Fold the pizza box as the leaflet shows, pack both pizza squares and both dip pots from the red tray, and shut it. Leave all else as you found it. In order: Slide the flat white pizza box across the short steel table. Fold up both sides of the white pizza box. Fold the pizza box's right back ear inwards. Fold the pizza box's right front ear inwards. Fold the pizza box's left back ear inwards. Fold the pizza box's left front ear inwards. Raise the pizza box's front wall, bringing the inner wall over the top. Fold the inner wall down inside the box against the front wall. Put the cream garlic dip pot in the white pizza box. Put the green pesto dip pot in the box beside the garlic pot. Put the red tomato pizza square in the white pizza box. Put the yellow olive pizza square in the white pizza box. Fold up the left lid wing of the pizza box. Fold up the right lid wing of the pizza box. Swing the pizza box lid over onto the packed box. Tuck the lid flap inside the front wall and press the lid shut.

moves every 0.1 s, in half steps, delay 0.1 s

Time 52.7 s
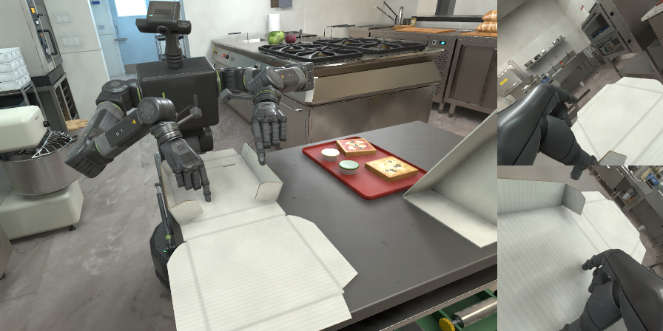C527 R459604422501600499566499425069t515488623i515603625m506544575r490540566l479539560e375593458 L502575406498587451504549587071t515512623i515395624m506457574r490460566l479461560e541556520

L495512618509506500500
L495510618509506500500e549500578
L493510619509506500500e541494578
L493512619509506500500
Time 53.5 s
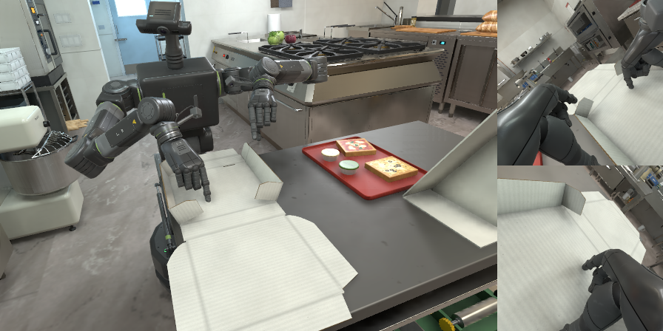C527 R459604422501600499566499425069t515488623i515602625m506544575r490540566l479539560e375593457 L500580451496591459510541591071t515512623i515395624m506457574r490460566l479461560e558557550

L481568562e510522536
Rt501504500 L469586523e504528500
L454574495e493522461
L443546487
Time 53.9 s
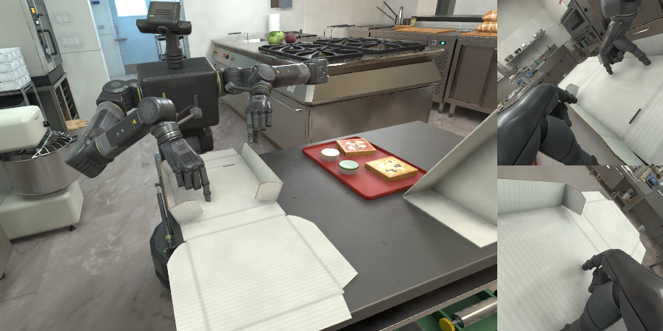C527 R459604422501600499566499425069t515489623i515602625m506544575r490540566l479539560e375593457 L497590464495593462512538592071t515512623i515395624m506457574r490460566l479461560e561561558

Rt501504501 L442516488
Rt501504501 L443500487
L445490477
L450490465
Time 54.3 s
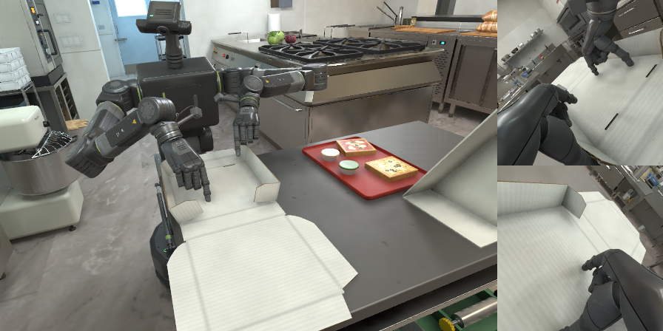C527 R459604422501600499566499425068t515489622i515601625m506544575r490540566l479539560e375593457 L487596462495593463512537592071t515512623i515395624m506457574r490460566l479461560e558563547

Rt502504501 L460490451
L473492442501500497500
L489496438504500491500e470482448
L504500439505500484500e471476454
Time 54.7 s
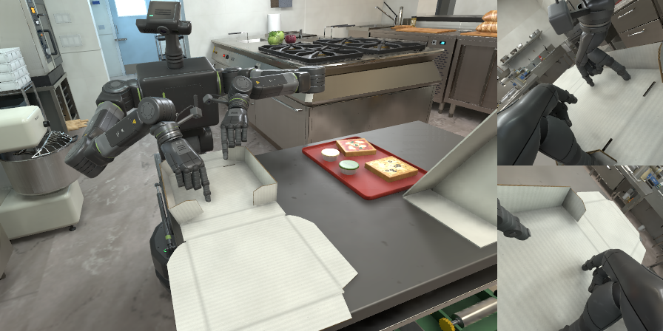C527 R459604422501600499566499425068t515489622i515602625m506544575r490540566l479539560e375593457 L480595453495593463512537592072t515513623i515395624m506457574r490460566l479461560e553562535

Re494502501 L518502445507500478500
L522504456507500478500
L515502476t500498501
R497502504t500513503i500489502 L501500502499500498500
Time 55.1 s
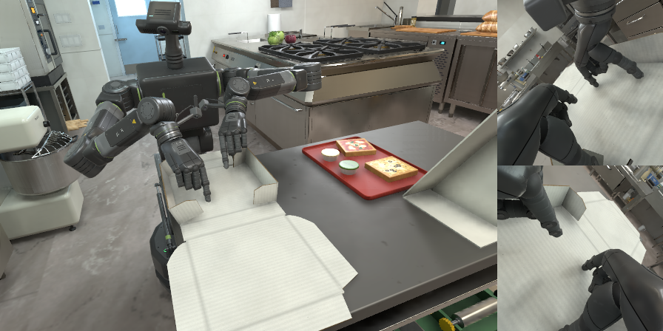C527 R459604422501600500566499425068t516489623i515602625m506544575r490540566l479539560e375592457 L483595443507594467516531594072t516513623i515395624m506457574r490460566l479461560e548558528

R497470504t500515501i500487500 L483494532493500513500
R496432505501502502500t500517495i500486497 L476486558492500523500t499499500
R492396506499504498500t499511491i499491492 L483474575492500523500
R479390511496510497500t500512498i500491500m500500499r500500499l500500499 L496452570495502516500t499501500
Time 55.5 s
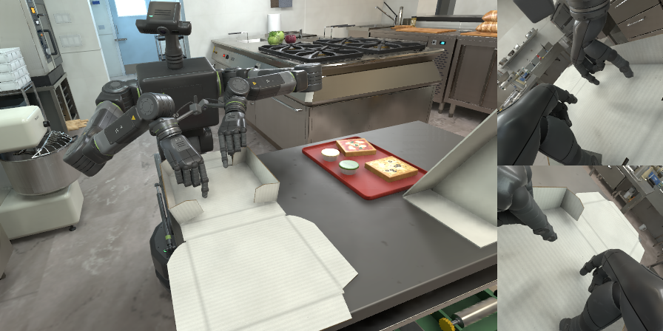C527 R459599422500600500566500425047t516504623i515588625m506544575r490540566l479539560e376589456 L481595446502594465515534593070t516511623i515395624m506457574r490460566l479461560e550559530

R456414519494522497500t500498501i500501499m500500499r499500500l501500500 L504424541
R434442524491532496500t500499497i500500495m500499500l501500500 L507412505504508498500e502450517
R422466528488538495500t500508495i501492497m500500499r500500499l500500499e441484500 L512428476509518486500e492450502
R422474528487538493500t501521494i502480497m500500497r500500497l500500497e428472500 L518458461512530480500e490464494
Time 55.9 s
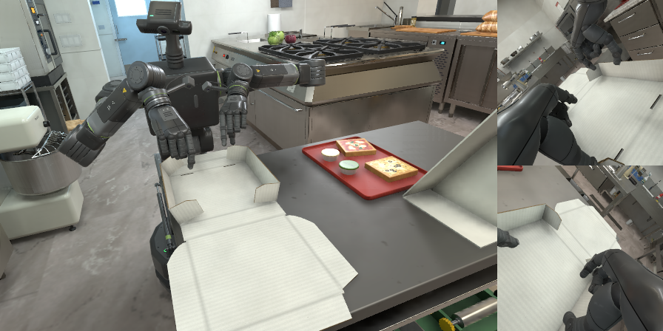C527 R452582425502600496556496417040t516509620i515584621m506544574r490540566l479539559e374582455 L481583455495593463514537592071t515512623i515395624m506457574r490460566l479461560e553555537

R423478530487538493500t500499500i500501500m500501500r501500500l500500501e420456504 L524486456513536477500e489482488
R434484526491532496500t500498501i500501498m500500499r500501500l501500500e433458506 L526500455511536478500
R461488516t500501500i500499497m500500497r500501498l500501498e460472506 L526506455510536476500
R484496508500506500500t499493499i499507498m500500502r500500501l500500501 L526508455510536476500
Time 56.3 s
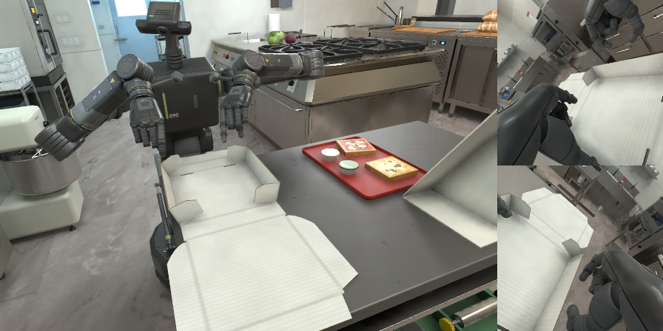C527 R438578430505599487534486407029t516516617i516578618m506544573r490540565l479539559e360575455 L485578447501596472537526589071t515512623i515395624m506457574r490460566l479461560e551550536

Rt500494500i500506500m500500502l500500501 L526510455512536476500
Rt500493497i500506497m500500503r500500502 L526510455512536476500
Rt500501493i500499493m500500501r500500501l500500501 L525508457512536476500
Rt498497499i499503500 L525508457512536476500
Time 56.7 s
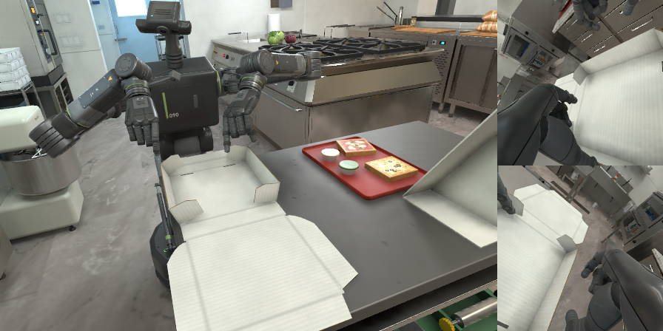C527 R436578430504599487532486406035t515512615i516581615m506544574r490540566l479539559e358574456 L491581437512597479562510578071t515512623i515395624m506457574r490460566l479461560e545550527

Rt499496502 L525508457512536476500
Rt500497503 L525510457512536476500
Rt501499501 L525510457512536476500
L525510457512536476500
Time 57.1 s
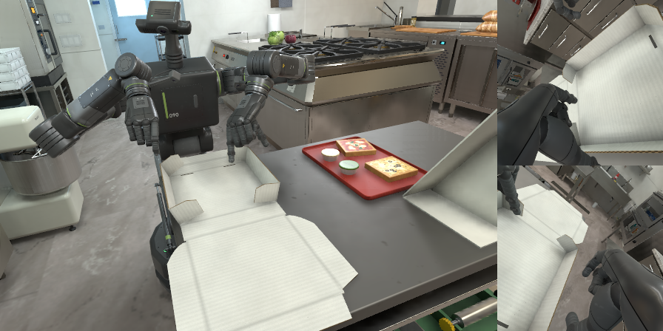C527 R436578430504599487532486406039t514509615i515584616m506544574r490540566l478539560e358574456 L496582430521596482577495563071t515512623i515395624m506457574r490460566l479461560e540550520

L525508457512536476500
L521506464509530479500
L512502480505518488500
L506500494502508495500
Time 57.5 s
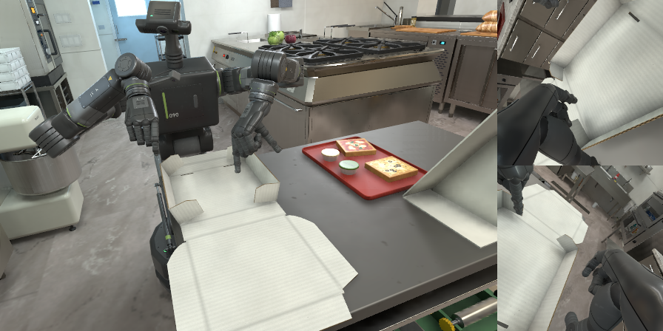C527 R436578430504599487532486406039t515510615i515584616m506544574r490540566l478539560e358574456 L501584422531594484587478543071t515512623i515395624m506457574r490460566l479461560e529550509

hold
hold
hold
hold
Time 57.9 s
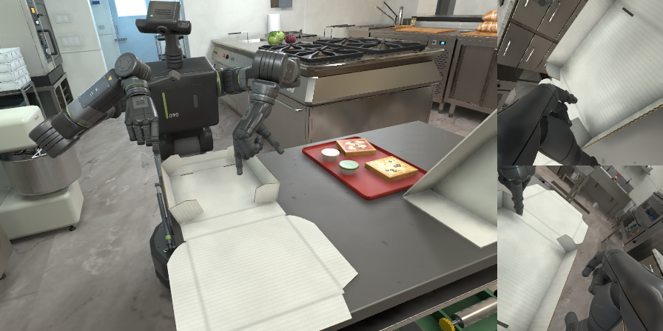C527 R436578430504599487532486406039t515509615i515584616m506544574r490540566l478539560e358574456 L501585421533593484588476540071t515512623i515395624m506457574r490460566l479461560e527550508

hold
Li502499500m500500508r500501502
Li504499500m499494527r499502517l501503509
Li505500500m498462547r497481546l500494533
Li504500500m499440541r497450553l496465547
Lm501445522r498438535l491436533
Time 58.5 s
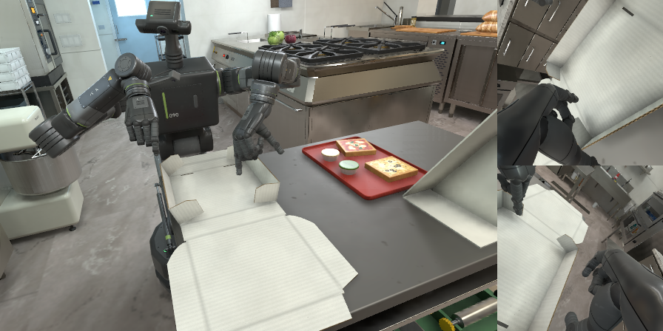C527 R436578430504599487532486406039t515509615i515584616m506544574r490540566l478539560e358574456 L501585421533593484588476540075t515512623i519394624m505449604r490461587l479464572e527550508

Li501497499m499474503l493443510
Lm499490499r501480499l497468494
Lr500489498l500489495
hold
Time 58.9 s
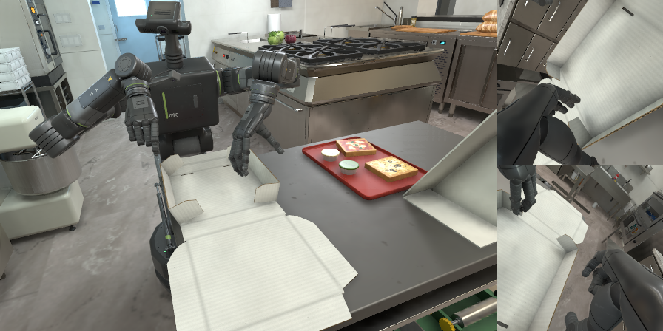C527 R436578430504599487532486406039t515509615i515584616m506544574r490540566l478539560e358574456 L501585421533593484588476540096t515512623i521397625m504396625r488399623l472400605e527550508

R497500524497510499500e499488498 L499522503
R493506558493524499500e501468497 L499554503e510524502
R490510587490534498500e507446496 L499576503
R488510597488538499500e509406500 L502572504
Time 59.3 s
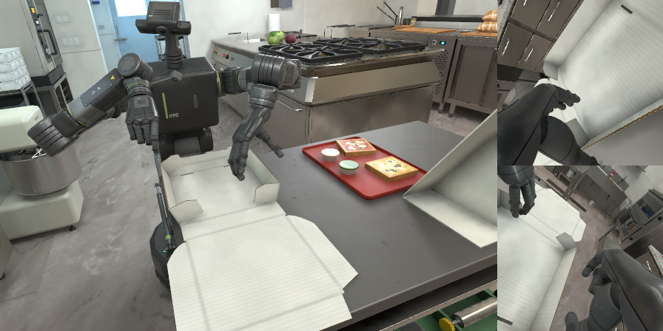C527 R435579434504599485526485405039t515510615i515584616m506544574r490540566l478539560e358571455 L501589421533593484588476540096t515512623i521396625m504394625r488393621l472396602e528552508

R487512602488540499500e514362509 L502560504
R486514601489540501500e527332522 L500544504
R489532599491534500500e555352527 L499524503
R498556594491528500500e587390526
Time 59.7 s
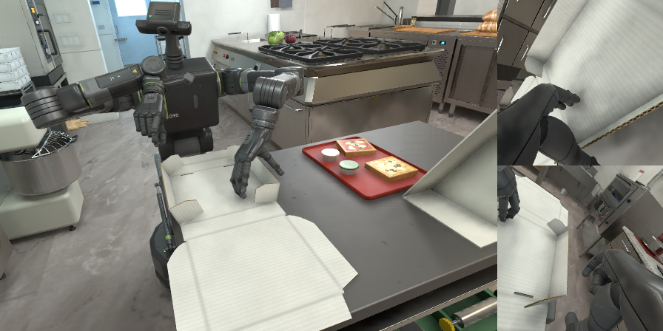C527 R433581452500597477502477403039t515509615i515584616m506544574r490540566l478539560e361549457 L501600421532593483588477540096t515512623i520396625m504394625r488393621l472396602e530557509

R507578580491516500500e603426522 Li503497499
R512594566492508502500e616448522 Li503496499
R514594538490502503500e610464523 Li504495498
R512588510489500501500e594488518
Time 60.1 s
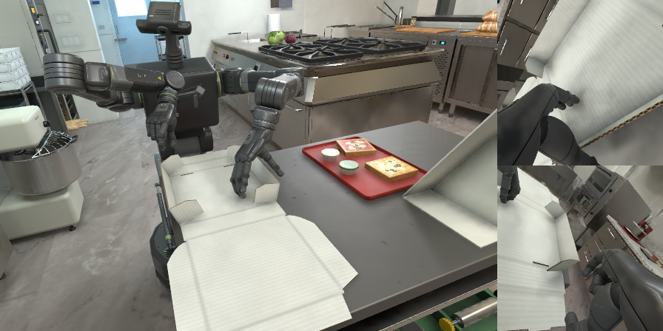C527 R433594468497595470489470405039t515509615i515584616m506544574r490540566l478539560e379532461 L501600421530594482589479540096t515512623i519397625m504394625r488393621l472396602e531558509

R510564481491500500500e550504505 Li504495498
R510530468496500500500t500499501i500501501e513506500
R509492470492500502500t500496507i500506509
R505460484483500502500t496490509i500509509e508466519 Li504494498
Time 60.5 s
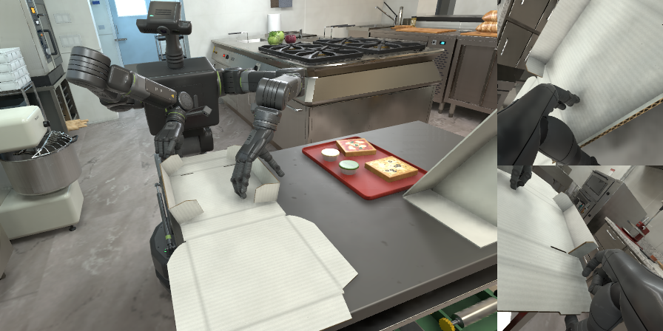C527 R436608466496593465489464407040t515509615i515585616m506544574r490540566l478539560e391531463 L501600421530594482589479540096t515512623i520397625m504394625r488393621l472396602e531558509

R502440492476500502500t498484507i501515506e519438540 Li504493498
R503432494474500502500t502484501i501513500e519436544 Li505493497
R506432486480500501500i500510498e499446537
R507438478t507496499i500504499 Li505495498
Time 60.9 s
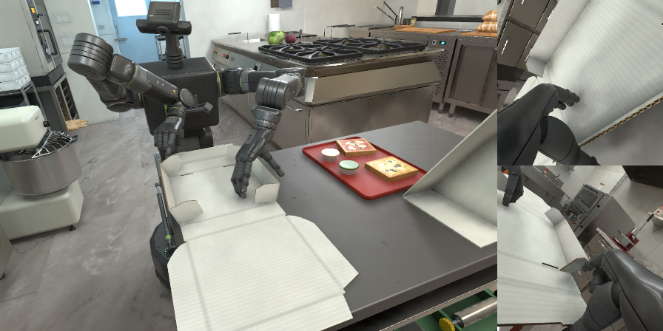C527 R437599464495588453490453412068t510489623i515602625m506544574r490540566l478539560e393523469 L502600421530594482589479541096t515512623i520394624m504394625r488393621l472396602e531558509

R505446468504506500500t506500500 Li505496499
R502454461519512497500t507503501e438476508
R499464455528518494500t505505502e439474512
R496472454532522492500t506505502e447482510
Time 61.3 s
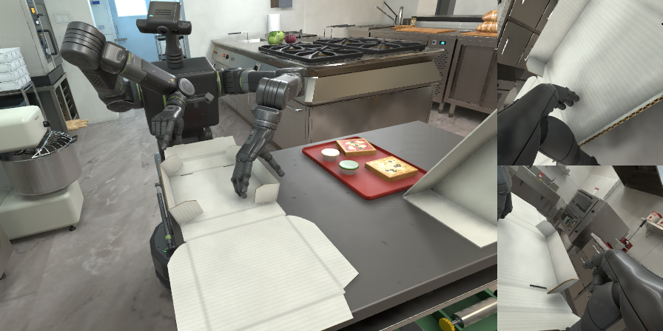C527 R438588458493590456487455411075t515484621i515606624m506544574r490540566l478539560e383515472 L502600421530594482589480541096t515512623i520394624m504394625r488393621l472396602e531558510

R495482462528524492500t507506502 Li506496499
R496490471521522493500t507508502
R495496478515520494500t506509502
R494498480513518495500t503507502 Li506497499
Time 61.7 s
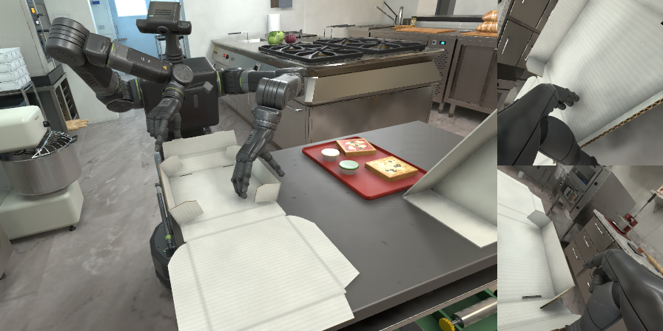C527 R437585453492596471474470408073t518487622i515606624m506544574r490540566l478539560e378515472 L502600421530594482589479541096t515512623i520394624m504394625r488393621l472396602e531558509

R492498484515516494500t501505501
R491500487515516494500t500503500
R490500490515518494500t500501500
R490500490515518494500t501499499 Li506498499
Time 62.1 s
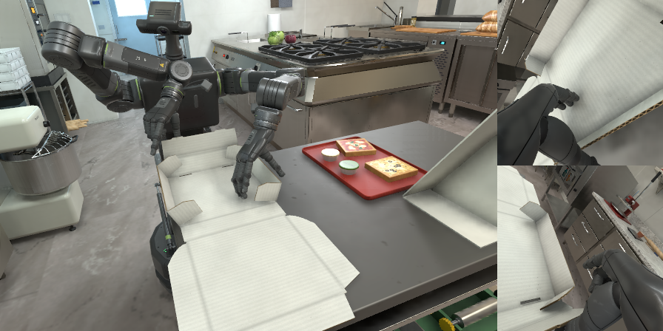C527 R437585450493598481464480409067t519492623i515606624m506544574r490540566l478539560e376517471 L502600421530594482589480541096t515512623i521393624m504394625r488393621l472396602e531558509

R491502491516516492500t500499500
R489504492516514492500t500501500 Li507499499
R489504492516514492500t503501500
R489504492518514491500t501502500 Li507500500
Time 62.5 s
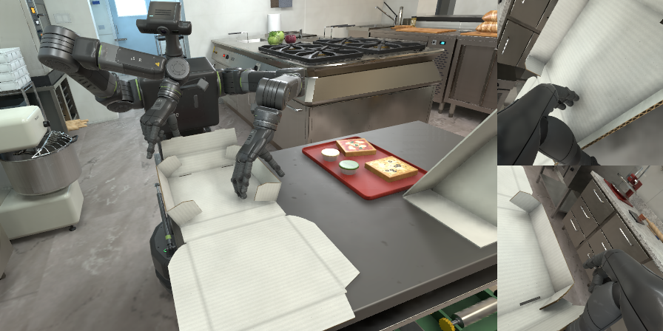C527 R435585449496600492454491412070t518489622i515606624m506544574r490540566l478539560e373519469 L502600421530594482589480541096t515512623i521393623m504394625r488393621l472396602e531558509

R492506493522518486500 Li506503502
R493510495527520483500 Lt500495501i504507503m500502500r500502500
R495510496527518483500t499501500 Lt500489501i501515502m500507500r500507500l500504502
R495510496524514485500e475518491 L495518503t500484501i500516501m500512500r500513500l501508504
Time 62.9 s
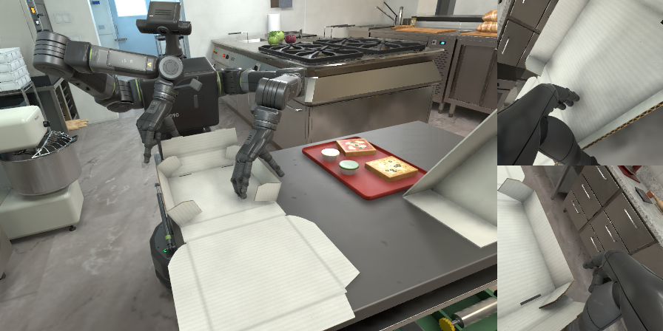C527 R434587449504600505445506417069t518490622i515606624m506544574r490540566l478539560e369522467 L501600421530594482589480541096t515511623i521394624m504394625r488394621l472396602e531558509

R496508497519512485500 L496518502t500487500i501516501m500512500r500512500
R497506499519510485500 L498518501t500498500i502510501m500512500r500512500
R502508499523510483500 L501518502t500503500i502511502m500505500r500506500l500506503
R503512496525510480500 L500518500i502511502m500504500r500504500l500507503
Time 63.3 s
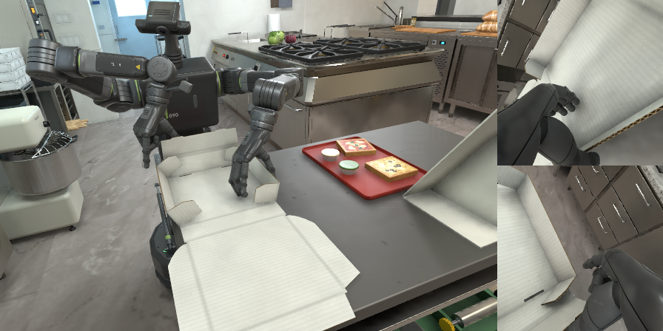C527 R434588449514597518440523423069t517490622i515606624m506544574r490540566l478539560e365525466 L499600420530594482589480541077t515497624i519401624m504408625r488408621l473404606e530558509

R510510493524504478500 L500520500t500487500m500501500r500503500l500507502
R517508489519494481500 L500520500t501471499i502516502m500505500
R527500483510486485500 L500520500t502460495i502522501m500508499l500502500
R533494480502482490500t501501501 L502522499t502471495i502520501m500506499
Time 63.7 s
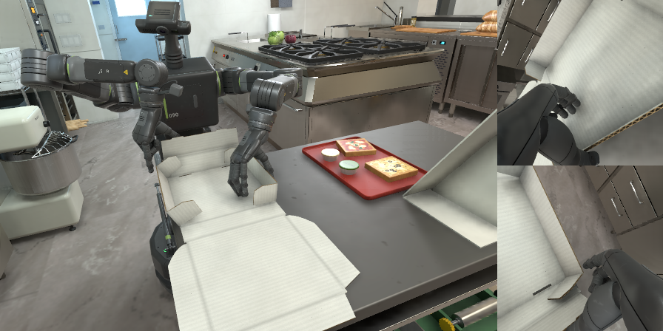C527 R436590448526591531443541429069t516490622i515606624m506544574r490540566l478539560e360531463 L498600420530594482589480540066t515491624i519405624m504412625r488413621l473412609e529558508

R536490478495482491500 L500522500t501480496i502519500m500506499r500503500l500502500
R534490479493484490500 L493522499t501489499i502507500m500501500r500505500l500505500
R527492479491490487500 Lt500495500i502500500m500499501
R525492480492494484500i501498501 Lt500497500i502496501m500497501
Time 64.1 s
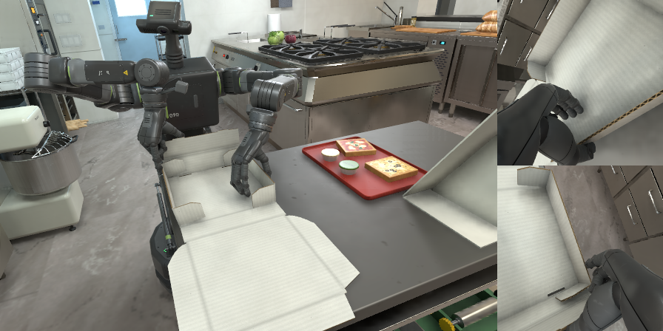C527 R442589444528590534454543423069t516490623i514607623m506544574r490540566l478539560e362533462 L499601420531593482589478541048t515484624i519421625m504420624r488416621l473415609e528558508

R522496477495498487500 Lt500498500i502493501m500497501
R518498470i502497501e505504497 Lt500498500i502492501m500497500
R515500465496496497500e517498498 Lt500499500i502491501
R517502459492490502500i504496502 Lt500499500
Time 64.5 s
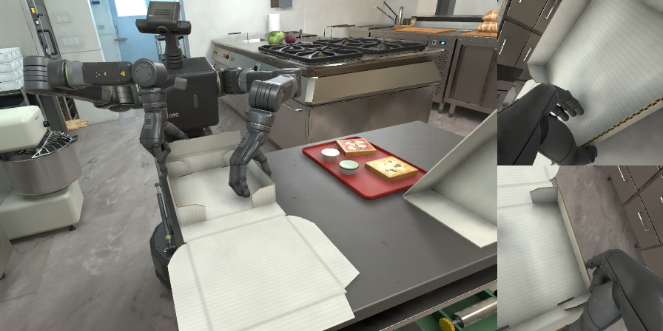C527 R446588440534589531459544420070t515491623i513608623m506544574r490540566l478539560e362534462 L498601419531593483589478541053t515488624i519424624m504416625r488419621l472417609e528558507

R516504462487486505500 Lt500499500i502490501
R512506467485484506500t504502500 Lt500499500
R511506474484484504500i505494503 Li502489501
R510508476484484504500 Lt500499500
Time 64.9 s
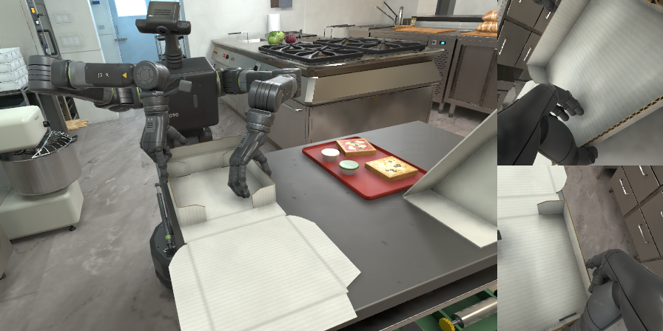C527 R447589432529592527465536414072t515488622i513607623m506544574r490540566l478539560e366534461 L498601419531593482588478541055t515490624i519424624m504415625r488419621l472417609e528558507

R508512477480480504500i506494503 Lm500499500
R507518478474474507500 Lt500499500
R504516482476476506500i507495502
hold
